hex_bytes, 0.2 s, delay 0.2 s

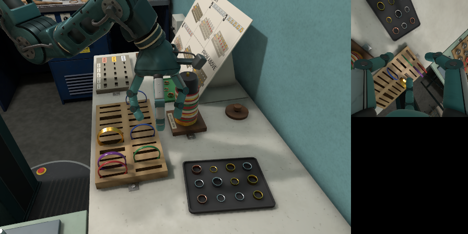R -32 356 428, 3 93 -37, -81 -20 -55, 79, tips 0 -48 153, 41 24 152, -42 24 153. Base. Camera 1325, 1 64 77, 100 -1 0

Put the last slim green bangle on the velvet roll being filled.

73480195A6BC9EB74575E800800800800800800800800800800800800
